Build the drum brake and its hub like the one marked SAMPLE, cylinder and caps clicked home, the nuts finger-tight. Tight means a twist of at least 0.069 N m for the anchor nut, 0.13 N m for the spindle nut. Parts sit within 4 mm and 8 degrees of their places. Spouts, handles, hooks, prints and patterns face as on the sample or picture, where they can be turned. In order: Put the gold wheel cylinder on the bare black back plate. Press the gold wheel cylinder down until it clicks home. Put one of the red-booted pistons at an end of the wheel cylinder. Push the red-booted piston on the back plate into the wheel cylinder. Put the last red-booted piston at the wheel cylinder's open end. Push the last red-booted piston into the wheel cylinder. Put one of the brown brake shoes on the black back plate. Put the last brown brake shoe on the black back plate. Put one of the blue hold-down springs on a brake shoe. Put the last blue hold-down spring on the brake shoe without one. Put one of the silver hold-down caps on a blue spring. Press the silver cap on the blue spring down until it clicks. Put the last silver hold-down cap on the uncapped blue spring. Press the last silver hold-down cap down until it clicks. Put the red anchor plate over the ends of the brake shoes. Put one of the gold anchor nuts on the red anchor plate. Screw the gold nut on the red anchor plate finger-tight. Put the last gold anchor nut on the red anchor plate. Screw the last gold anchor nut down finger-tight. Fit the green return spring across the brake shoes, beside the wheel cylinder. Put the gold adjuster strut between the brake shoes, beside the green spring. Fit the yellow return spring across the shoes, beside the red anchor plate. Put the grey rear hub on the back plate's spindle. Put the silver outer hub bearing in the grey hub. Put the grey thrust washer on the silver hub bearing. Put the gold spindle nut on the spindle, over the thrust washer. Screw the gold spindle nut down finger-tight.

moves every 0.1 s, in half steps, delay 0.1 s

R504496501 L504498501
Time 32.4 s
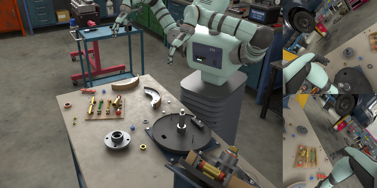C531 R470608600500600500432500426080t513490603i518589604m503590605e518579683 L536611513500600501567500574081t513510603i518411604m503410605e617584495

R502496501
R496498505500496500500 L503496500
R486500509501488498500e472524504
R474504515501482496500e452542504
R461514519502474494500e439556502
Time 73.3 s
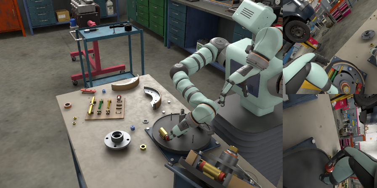C531 R531684466480587545409500458016t513517604i513554604m505537562e542636529 L570607422500600500591500541081t513510603i518411604m503410605e651594401

R490502510i495507501
R489502514i494509501
R488500519i494511501
R488500523i494513501
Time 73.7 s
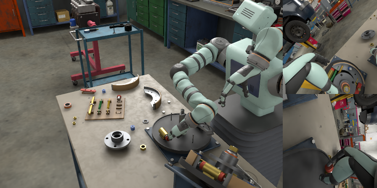C531 R530684466480587545409500458015t513517604i513553604m505537562e542636529 L570607421500600500591500541081t513510603i518411604m503410605e651594401

R486500525i494515501
R485498526i494517501
R484498525i494518501
R484500525i493518501
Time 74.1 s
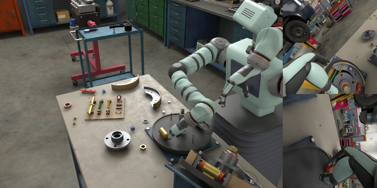C531 R530684467480587544409501458016t513517604i513555604m505537562e540636531 L570607421500600500591500541081t513510603i518411604m503410605e651594401

R481500528i493519501
R479500532i492521501
R498498509500500500500i491522500
R498498506i490523500
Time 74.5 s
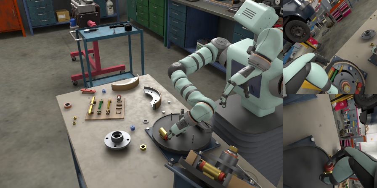C531 R530684467480587544410501457017t513517604i514557604m505537562e539636532 L571607421500600501591500542081t513510603i518411604m503410605e651594401

hold
hold
Ri493512499
Ri494509498
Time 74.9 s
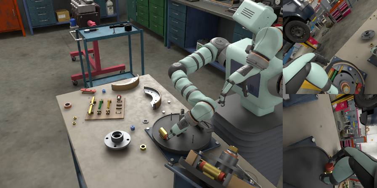C531 R530684467480588544410501456023t513517604i511568606m505537562e540636531 L570607422500600500591500541081t513510603i518411604m503410605e651594401

Ri499495500
Ri502487500
Ri503486500
Ri503487500
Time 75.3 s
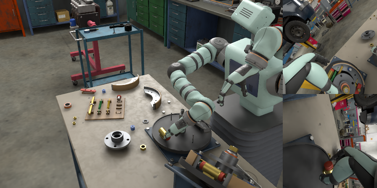C531 R529684468480587544410501457025t513516604i510572605m505537562e540636531 L570607422500600500591500541081t513510603i518411604m503410605e651595401

Ri503487500
Ri502485499
R506496505498500499500i502484499
R508498503i502483498
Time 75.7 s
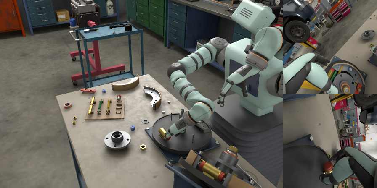C531 R528684468480587544409500458024t513516604i512570606m505537562e540636531 L570607422500600500591500541081t513510603i518411604m503410605e652595401

R509492502t499494500i502489499
R511476498
R502464511497502498500t500495500i502489498
R479460544488506496500t500498500
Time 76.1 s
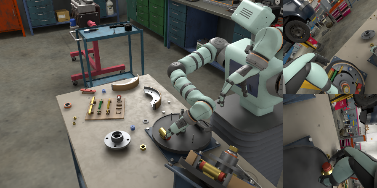C531 R529681467480588544409501458025t512512605i513563605m505537562e540634531 L570607422500600500591500541081t513510603i518411604m503410605e652595401

R457466575482510494500i500502500
R445478594480512490500i499508501
R440488600477514490500i499508501e453514620
R442490601476514492500e465522624
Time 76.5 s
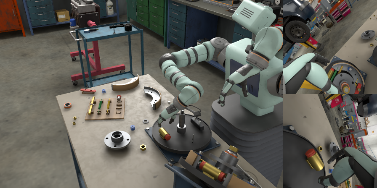C531 R520676483488594532407500464027t513511605i513564605m505537562e530630547 L570607422500600500591500541081t513510603i518411604m503410605e651594401

R443492600476514492500e478520623
R443494600478514493500e490520624
R445496601478514493500i500501500
R442496601478514493500
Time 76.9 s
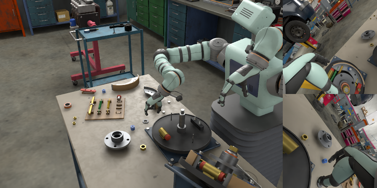C531 R507675504496599515403500474028t513511605i513567605m505537562e525635575 L570607422500600500591500541081t513510603i518411604m503410605e652595401

R443498600476514495500
R443500600475514496500
R444500598475512496500
R446500599475512496500
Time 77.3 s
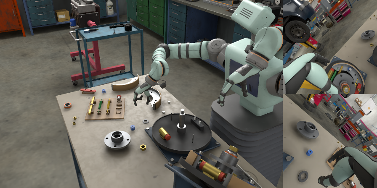C531 R494675525501600496401500484029t513511605i513568605m505537562e529637602 L570607422500600500591500541081t513510603i518411604m503410605e652595401

R446502599477514498500
R444504598476514499500
R444504598476514499500
R445506597476514499500
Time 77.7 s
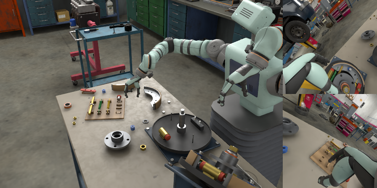C531 R482676547501597478400500494029t513511605i513568605m505537562e540635622 L570607422500600500591500541081t513510603i518411604m503410605e652595401

R445508597474514501500
R445510597474514501500
R449516592476512502500
R456526582478512503500
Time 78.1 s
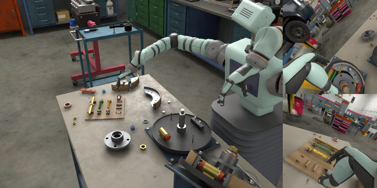C531 R469679567499591460400501504029t513511605i513568605m505537562e548632632 L570607422500600500591500541081t513510603i518411604m503410605e652595401

R467532560483510502500
R486534529
R498528506
R502512497
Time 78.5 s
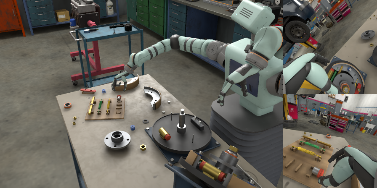C531 R463686578496587451400500509029t512511605i513568605m505537562e551635635 L570607422500600500591500541081t513510603i518411604m503410605e652595401

hold
hold
hold
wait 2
R502496497
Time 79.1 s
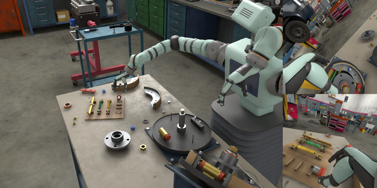C531 R463687577495587451400500509029t513511605i513568605m505537562e551636635 L570607422500600500591500541081t513510603i518411604m503410605e651595401

R504496495
hold
hold
hold
R499506494500498500500t500503500i500497500
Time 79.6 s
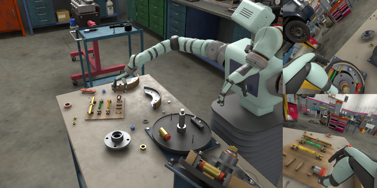C531 R463687577495587451400500510029t513511605i513568605m505537562e551636634 L570607422500600500591500541081t513510603i518411604m503410605e651595401

R498516489500496500500t501513499i501487499m500500499
R499522492t500505500i500495500m500500501
R500526497t500498500i499502500
R501522498m500500501
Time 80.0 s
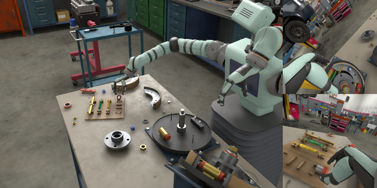C531 R462691575496587451400500508017t513518604i514560605m505537562e550639633 L570607422500600500591500541081t513510603i518411604m503410605e651595401

R503516500
R503508500
Ri500501500
hold
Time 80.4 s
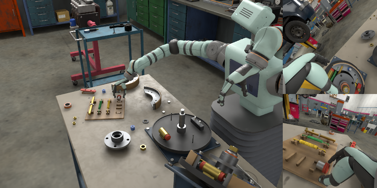C531 R462695575496587451400500508025t513513604i512565605m505537563e550642632 L570607422500600500591500541081t513510603i518411604m503410605e652595401

hold
Rt500506500i500495500
Rt500505500
Rt500505500
Rt500504500i500496500
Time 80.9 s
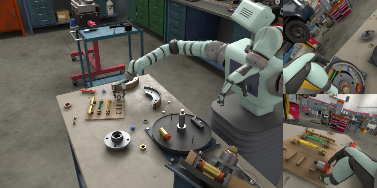C531 R462695575496587451400500508019t513517605i512562605m505537563e550642632 L570607422500600500591500541081t513510603i518411604m503410605e652595401

Rt500504500i500496500
Rt500504500i500496500
Rt500504500i500496500
Rt500505500i500496500
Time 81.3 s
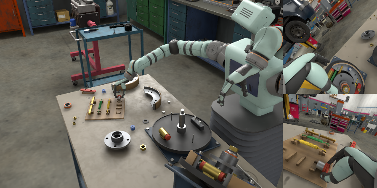C531 R462695575496587451400500508014t513521605i513558605m505537563e550642632 L570607422500600500591500541081t513510603i518411604m503410605e651595401

Rt500503499
Rt501512496i502488496m500500498
Rt502520493i504479493m500500497
Rt502523492i504477491
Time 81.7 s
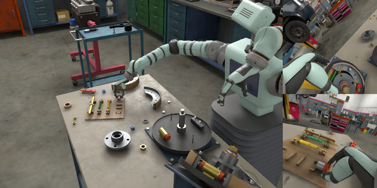C531 R462695575496587451400500508010t513523604i513556605m505537562e550642632 L570607422500600500591500541081t513510603i518411604m503410605e651595401

Rt502523492m500500497
hold
R503496500m500500497
Rt504523492
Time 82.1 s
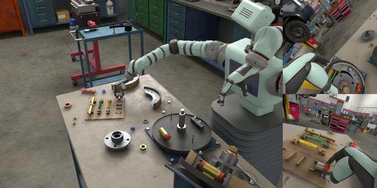C531 R462695575496587451400500508009t512524604i515555605m505537558e550642632 L570607422500600500591500541081t513510603i518411604m503410605e651595401

hold
R503490500t505523492m500500497
R503478500
R502472501
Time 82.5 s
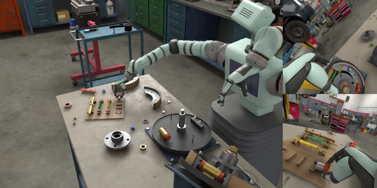C531 R462694575496587451400500508009t512524604i515555605m505537555e550642632 L570607422500600500591500541081t513510603i518411604m503410605e652595401

R502472501m500501498
R503476500
hold
hold
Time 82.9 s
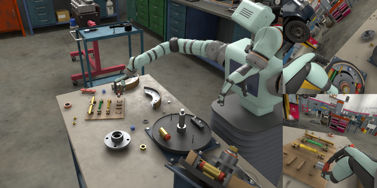C531 R462690575496587451400500508010t513524604i515555605m505538553e550639633 L570607422500600500591500541081t513510603i518411604m503410605e652595401

hold
R503492500t505523491 L504494501
R503480500e501494496 L506482502e499488502
R502466501500500503500e504484495 L507468500499500502500e500472503
R503454502e505474494 L507456500e502460504
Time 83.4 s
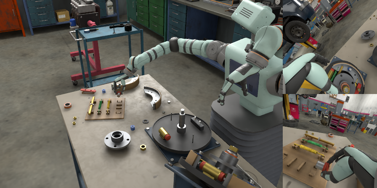C531 R462688575496587451400500508010t514524604i515555605m505538553e550638633 L570605422500600500591500541081t513510603i518411604m503410605e651594401

R506448499e503472492 L506450502e499456504
R503442500e503468492 L504444501e498454506
R501450498e502470491 L501452498e498456506
R500458500e503470492 L500458500e501458506
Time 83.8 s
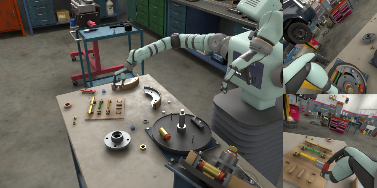C531 R462677575495587451400499508010t515524604i515556605m505538553e552631632 L571594423499600500591501541081t513510603i518411604m503410605e652584402

R503460500e503470492 L500460500e499460504
R503458500e503470492 L503460500e500460503
R503458500e502468491 L504458498e502458504
R503458500e502470491 L503460500e502460504
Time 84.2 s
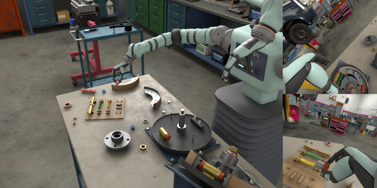C531 R462668575495587451400499508010t515524604i515556605m505538553e552624631 L570585423499600500591501541081t513510603i518411604m503410605e653575403

R502460501e502470491 L502460501e500462503
R503458500e502468491 L500458500e498460503
R503456500e502466491 L501458498e500458503
R503460500e502468491 L501460498e500456503
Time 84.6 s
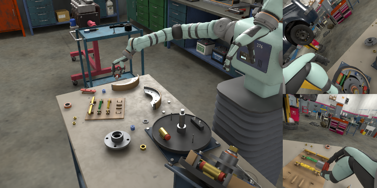C531 R462659575495587451400499508010t515524604i515556605m505538553e553616630 L570577423499600500591501541081t513510603i518411604m503410605e653566404

R503466500e501470488 L501464498e500460503
R503474500e500478490 L501474498e502468501
Re499494492 L501490498501500498500
hold
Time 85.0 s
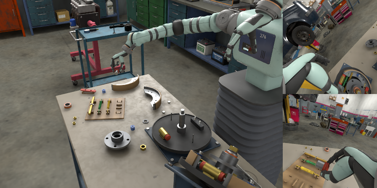C531 R462652575496587451400499508010t515524604i515556605m505538553e554610628 L570569422499600500591501541081t513510603i518411604m503410605e654557404

R500496500500500500500
hold
L504494501
R506494499
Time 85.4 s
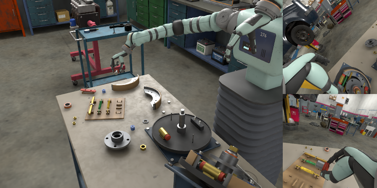C531 R462653575496587451400499508010t515524604i515556605m505538553e554610628 L570570422500600500591499541081t513510603i518411604m503410605e654556404

R511496488500498500500
R519500474500494500500
R531506451500492500500
R543512432498488499500
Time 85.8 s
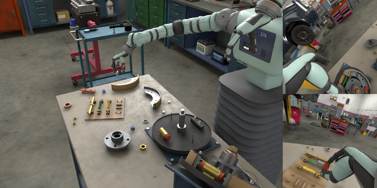C531 R464653572497587451400499506010t515524604i515556605m505538553e554611628 L570570422500600500591500541081t513510603i518411604m503410605e654556404

R550514420498486499500
R555516413500486500500
R556516412500484500500
R555516413500484500500
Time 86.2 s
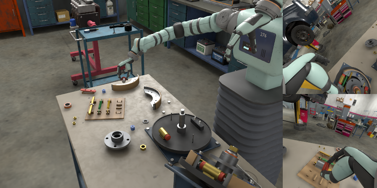C531 R474657555502587451400500496010t515524604i515556605m505538553e554615626 L570570422500600500591500541081t513510603i518411604m503410605e654556404

R555516413498484499500
R555516413498486499500
R555518416500486500500
R553518415500484500500
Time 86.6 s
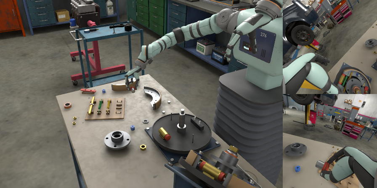C531 R486662536508587452401500485010t515524604i515556605m505538553e553621619 L570570422500600500591500541081t513510603i518411604m503410605e654556405

R555520413500484500500
R553520415498486499500
R555522416498486499500
R553522415500484500500
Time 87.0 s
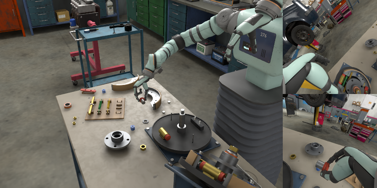C531 R498667517513587453404501474010t515524604i515556605m505538553e551628609 L570570422500600500591500541081t513510603i518411604m503410605e654556405

R553526415500484500500
R552528417500486500500
R547534427499488502500
R539542441499490502500
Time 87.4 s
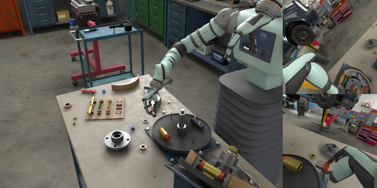C531 R509674498519587455407501463010t515524604i515556605m505538553e552635596 L570570422500600500591500541081t513510603i518411604m503410605e654556405

R525540466498494499500
R510532490
R502518501
hold
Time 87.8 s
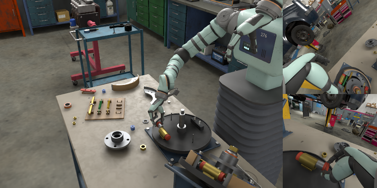C531 R515683490521587456409501458010t515524604i515556605m505538553e554639588 L570570422500600500591500541081t513510603i518411604m503410605e654556405

R502498504
hold
hold
hold
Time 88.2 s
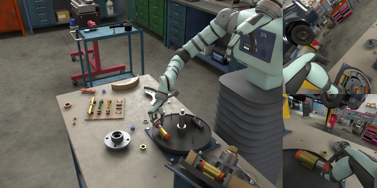C531 R515684490521587455409501458010t515524604i515556605m505538553e555640588 L570570422500600500591500541081t513510603i518411604m503410605e654556405

R500496503
R499496504
hold
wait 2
R502500501t503522492i502477490
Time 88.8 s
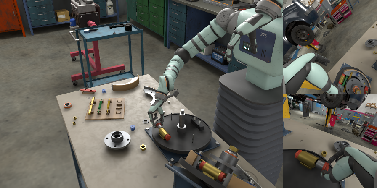C531 R515684490521587455409501458010t515524604i515556605m505538553e554640589 L570570422500600500591500541081t513510603i518411604m503410605e654556405

R501504498
R501502496
R503498492499502502500
R505496494
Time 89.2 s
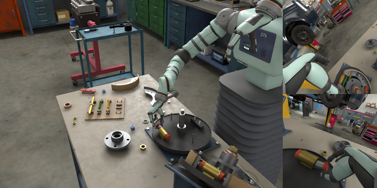C531 R515685489521587455409501458010t515524604i520555605m505538553e555640588 L570570422500600500591500541081t513510603i518411604m503410605e654556405

R508496493500500500500t505522492i497476490
R509494492
R509494492t508522492
R510494490
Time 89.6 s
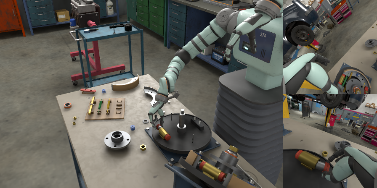C531 R515685488521587455409500459009t512524604i517555605m505538553e555641587 L570570422500600500591500541081t513510603i518411604m503410605e654556405

R511496488
R503496500t510522492i500476490
hold
hold
